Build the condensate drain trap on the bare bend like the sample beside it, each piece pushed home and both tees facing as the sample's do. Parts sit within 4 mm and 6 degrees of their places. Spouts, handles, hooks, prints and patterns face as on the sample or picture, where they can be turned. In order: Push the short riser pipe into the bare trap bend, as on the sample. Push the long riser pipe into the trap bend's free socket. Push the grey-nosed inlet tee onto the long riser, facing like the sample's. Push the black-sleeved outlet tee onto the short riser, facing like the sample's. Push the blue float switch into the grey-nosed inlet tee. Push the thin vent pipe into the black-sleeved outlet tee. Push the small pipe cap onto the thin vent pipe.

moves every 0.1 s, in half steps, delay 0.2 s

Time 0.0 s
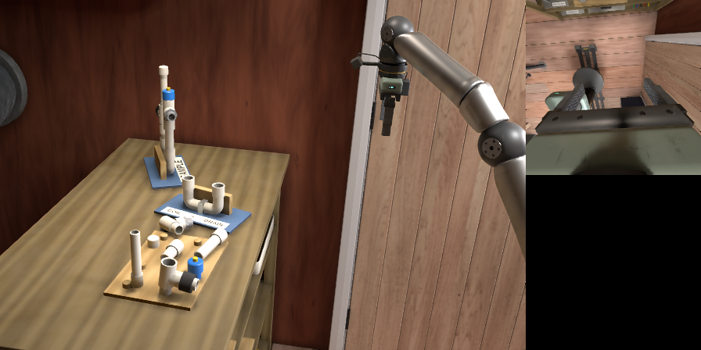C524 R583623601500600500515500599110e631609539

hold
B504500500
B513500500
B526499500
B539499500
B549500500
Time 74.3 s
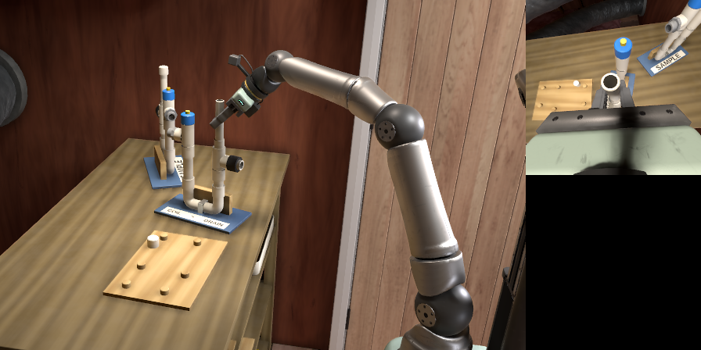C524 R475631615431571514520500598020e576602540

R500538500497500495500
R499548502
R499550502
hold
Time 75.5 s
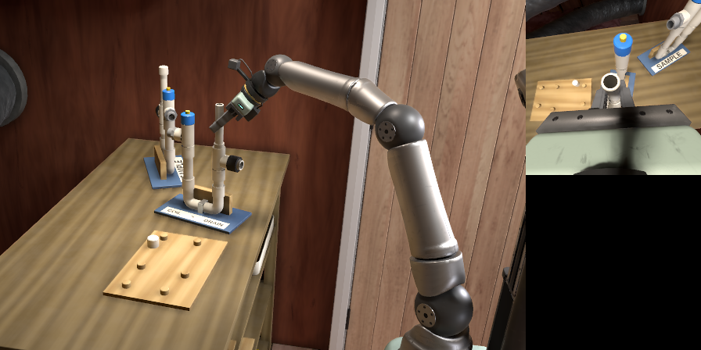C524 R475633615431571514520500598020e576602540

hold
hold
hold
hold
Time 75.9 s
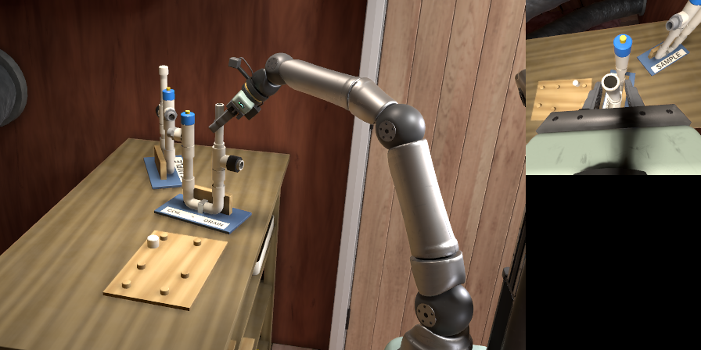C524 R475632615431571514520500598041e576602540

hold
R512490497
R528472494
R548450487
R562436480500500500514
R562438467
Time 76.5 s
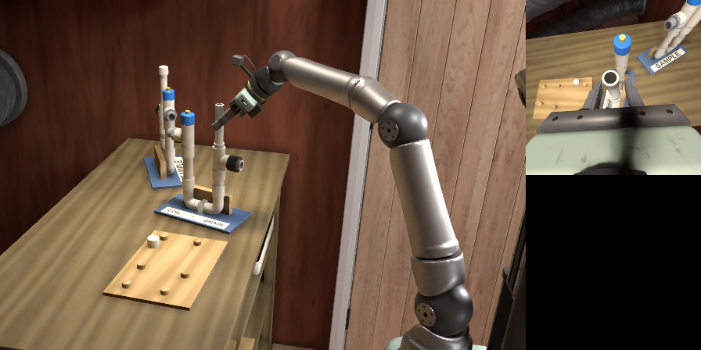C524 R478629614431571514520500598041e578601539

R549452460
R518486455
R484520452500498500500
R456550450500496500500
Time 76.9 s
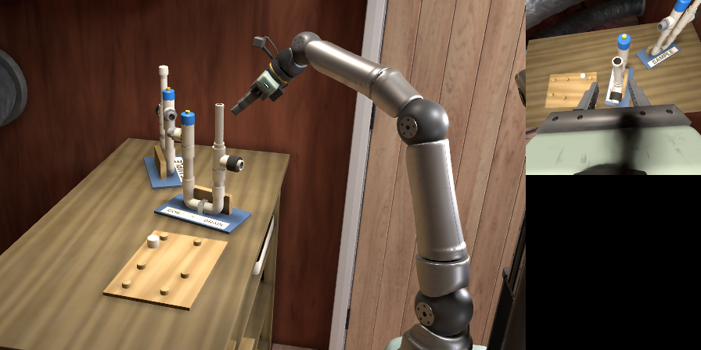C524 R492615606431571514520500598055e587595528

R443566450500494500500
R440576453500494500500
R444582455501494498500
R445584457500494500500
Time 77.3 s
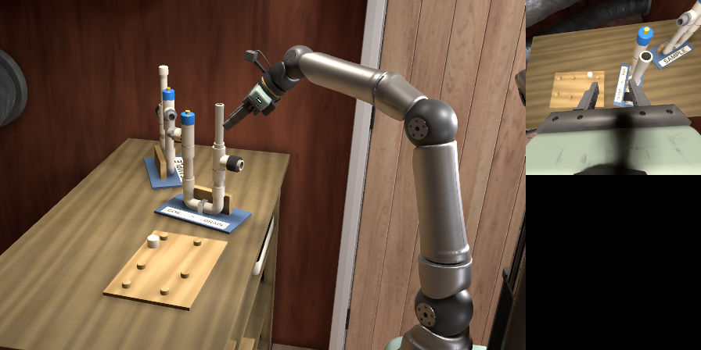C524 R482627595430571512517500599055e586595524

R447588458500494500500
R450590460500496500500
R451590462500496500500
R455590464500494500500
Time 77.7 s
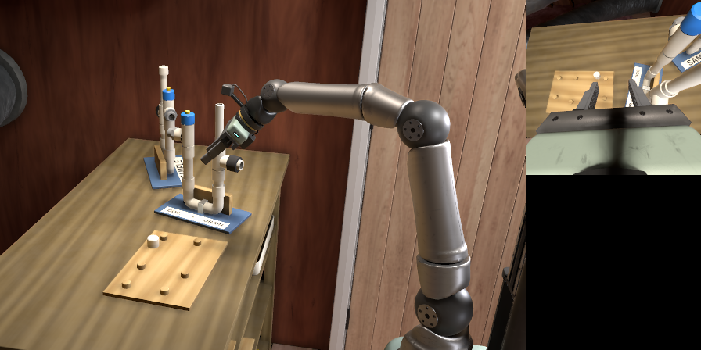C524 R470647586430571509513500599055e581596526

R453592466500494500500e471516530
R450592466500494500500
R452590470500494500500
R453584473500494500500
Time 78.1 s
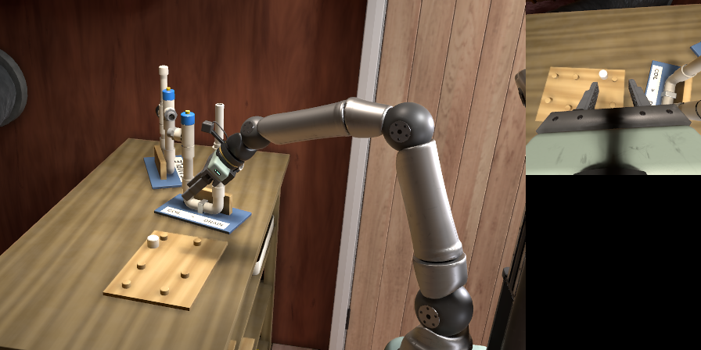C524 R459667577430571506508500600055e574600532

R455570480
R466548488500498500500
R480528497
R492512501
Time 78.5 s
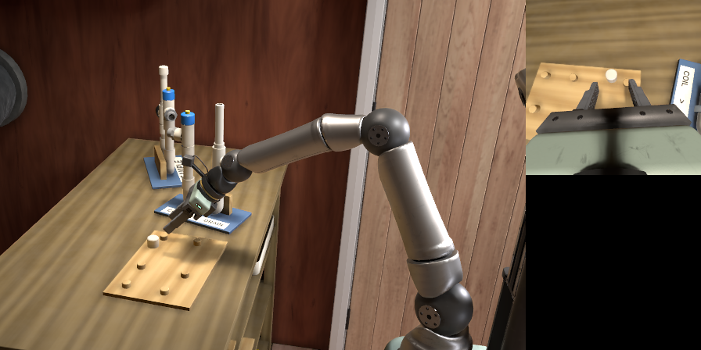C524 R449685572430571504505500600055e565605538

hold
hold
R494506501
R486514502
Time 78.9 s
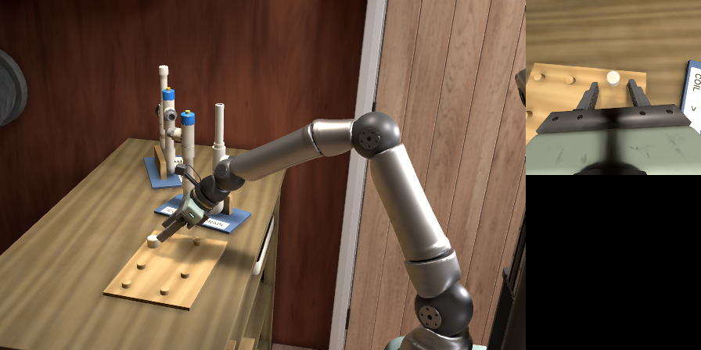C524 R447687572430571503505500600055e564606539

R479522501
R474524500
R476524501
R480518502
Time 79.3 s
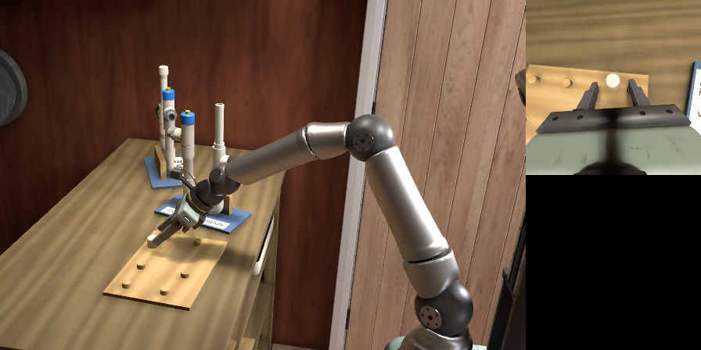C524 R442691572430571503505500600055e559609541

R489510501
R496506499502500501460
R497504500502500501460
R497504500500500500460
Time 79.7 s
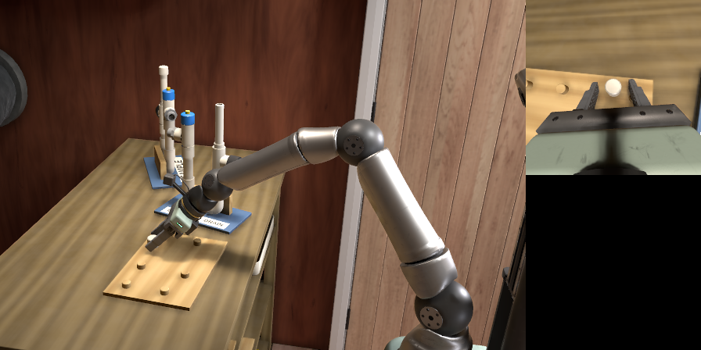C524 R440694572430571504505499600053e557612542

R500502500500500500472
R500502500
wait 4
R500494500
R500484500
R502466501
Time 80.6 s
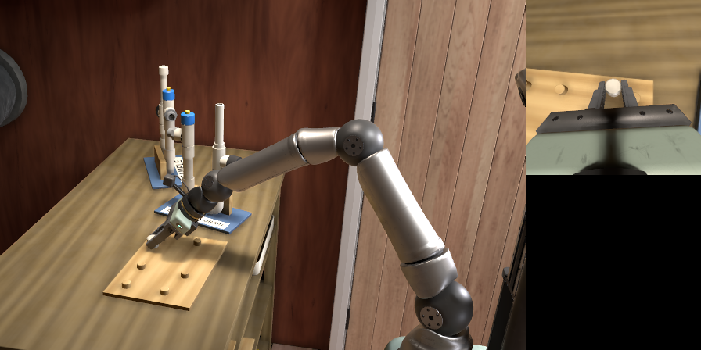C524 R439694572429571504505499600028e557612542

R502448504
R510424510
R518406519
R523396526500502500500
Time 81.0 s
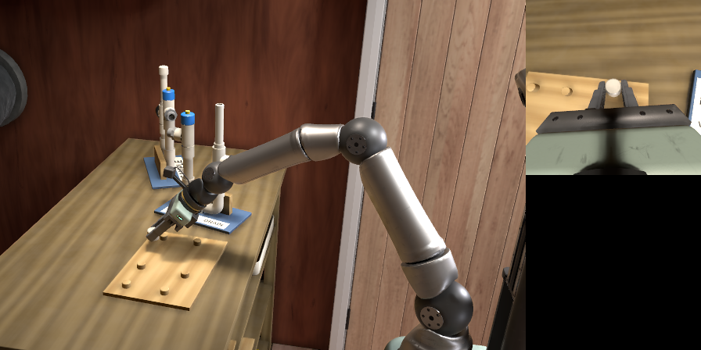C524 R440685573429571504505499600028e559608538

R524398527
R526398528500506500500
R528400532498512499500
R528400532500514500500
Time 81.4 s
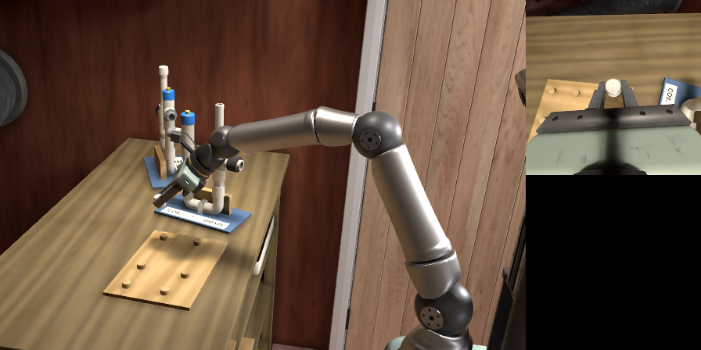C524 R445662578430571505506499600028e566603533

R528400535500512500500
R533400536500512500500
R533404539500512500500
R538406543500512500500
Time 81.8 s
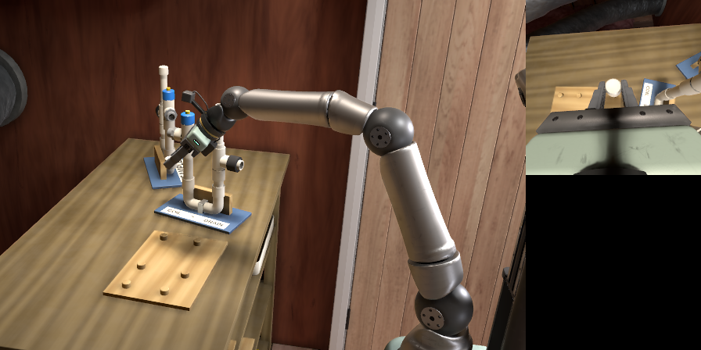C524 R451643585430571511515500599028e568601531

R541412548500514500500
R546418552500514500500
R551426558500512500500
R559442567500512500500
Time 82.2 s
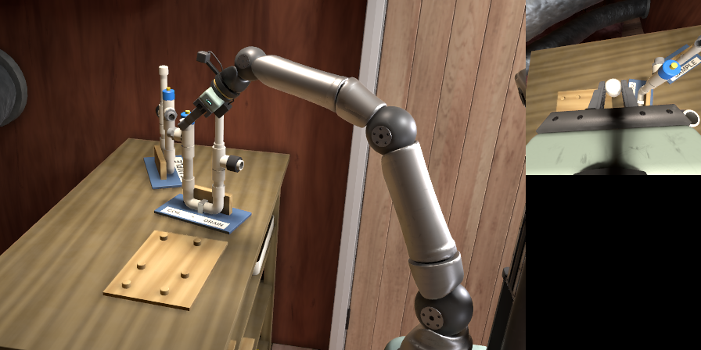C524 R459621595432571517525500597028e570601532

R565462569502512501500
R554488558502510501500
R537508540500506500500
R518518522
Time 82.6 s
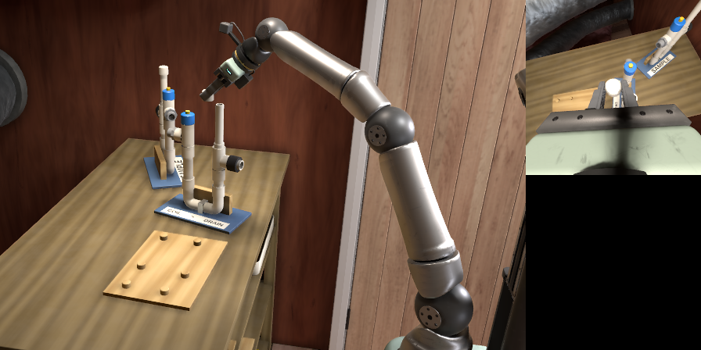C524 R474608611434571525535499594028e572602537

R508518509
R500512500
hold
R500500500
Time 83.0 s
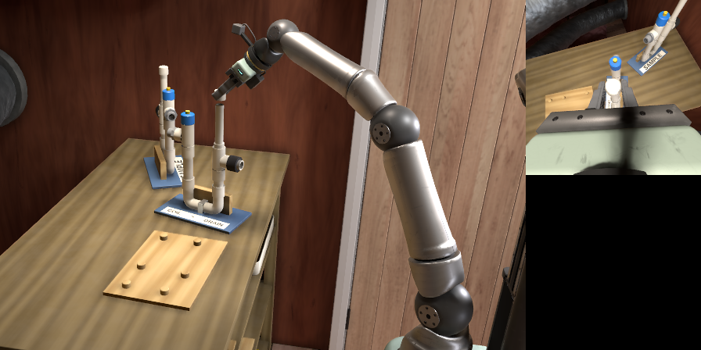C524 R478611615434571526536500593028e573602537

hold
R500500500
R500506500
R498512499
R498516499
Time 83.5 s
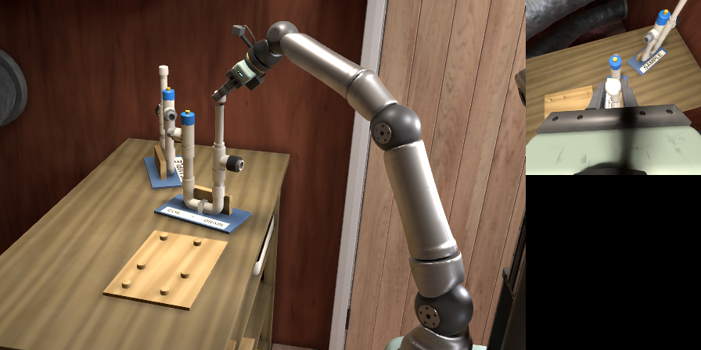C524 R477612615435571526536499593028e573602537

R501520498
R503522500
R500524500498502499500
R500528500498502496500
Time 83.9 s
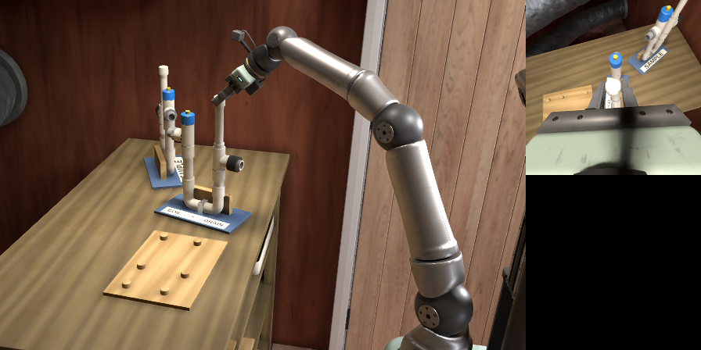C524 R478616615434571526536499593028e575601536

R500530500499500494500
R500536500496500492500
R499546502493500489500
R499548502
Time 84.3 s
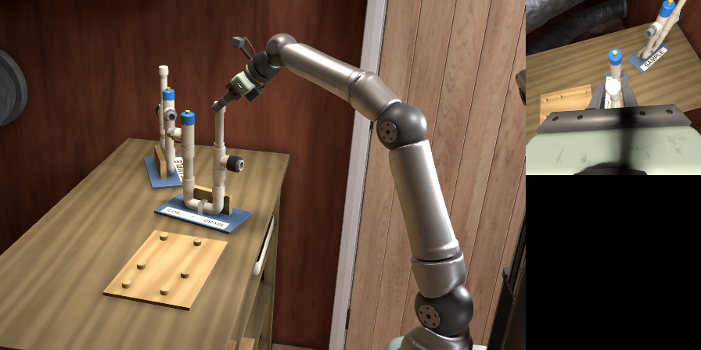C524 R478618614435571527537499593028e575600535

hold
hold
R499530502496500492500
R499514502497500495500
R499504502497500498500
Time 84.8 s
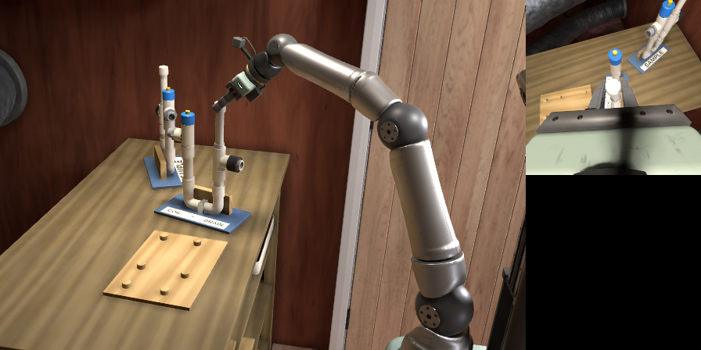C524 R478618614434571527537499593028e575600535

R499496502
hold
R501494498500500500500
hold
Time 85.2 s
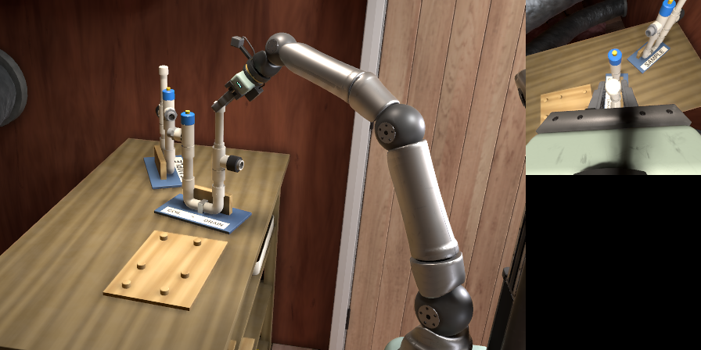C524 R477618615435572526537499593028e575601535

hold
R501494498500500500521
hold
hold
hold
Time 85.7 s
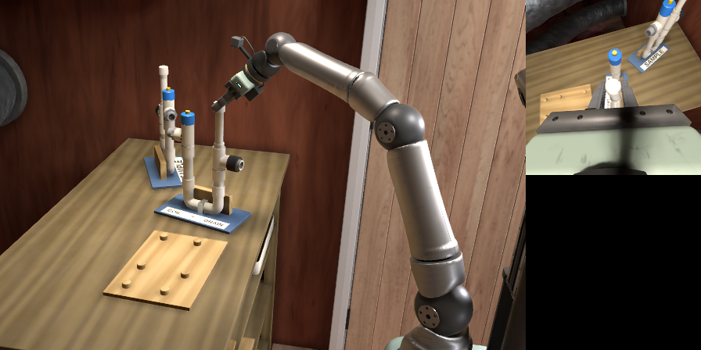C524 R477617614435571527537499593048e575600535

hold
hold
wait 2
R511490496
R525472491
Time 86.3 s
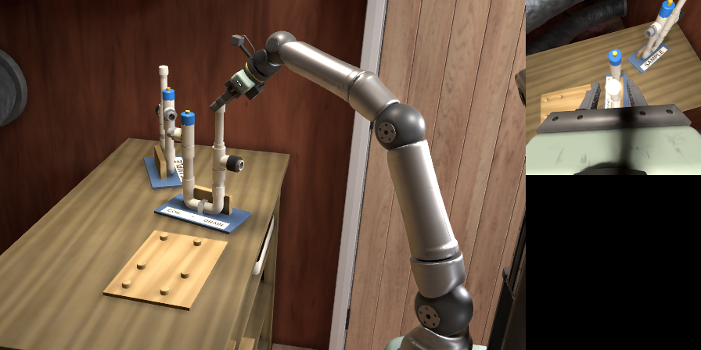C524 R477617614435571526537499593049e575600535

R544446484
R554428477
R558418475
R553420478
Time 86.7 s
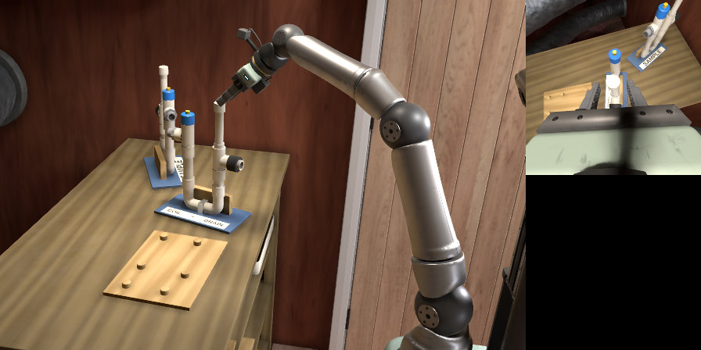C524 R483611613435571526537499593049e578599533

R538438484
R523460490
R510482497
R503494500
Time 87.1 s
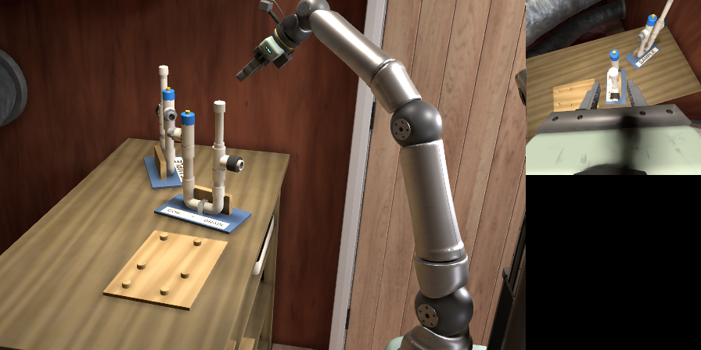C524 R495593607435571526537499593049e581597531

hold
hold
hold
hold
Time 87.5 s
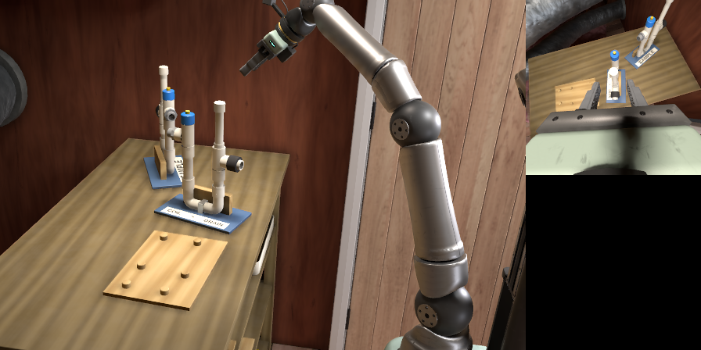C524 R496592607435572526537499593049e581597531

hold
hold
hold
hold
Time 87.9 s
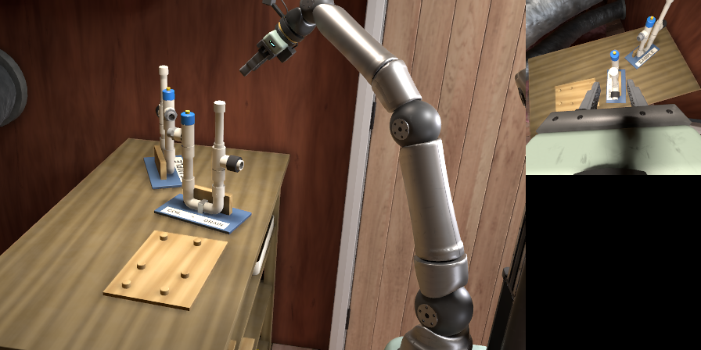C524 R495592607435572526537499593049e581597531

hold
hold
hold
hold
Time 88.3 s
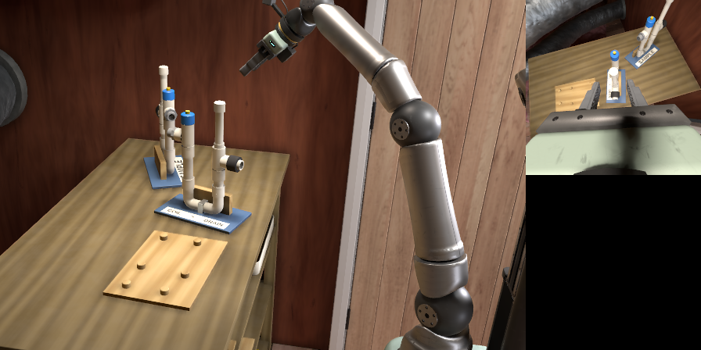C524 R495592607435572526537499593049e581597531

done
